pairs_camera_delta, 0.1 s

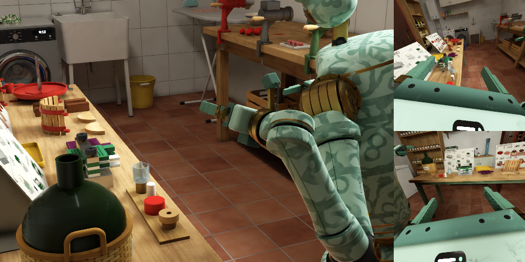R 338 -111 1776, -84 25 -48, -54 -38 75, 110. L 68 -36 1097, -45 -20 87, 85 21 49, 110. Base. Camera 603, -2 -95 -32

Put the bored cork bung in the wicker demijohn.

R: position x=+0 y=+1 z=+0 | L: position x=-3 y=+1 z=+1 rotation rx=+0.2 ry=-0.3 rz=-0.7 | base forward=+0 left=+0 turn_left=+0.0
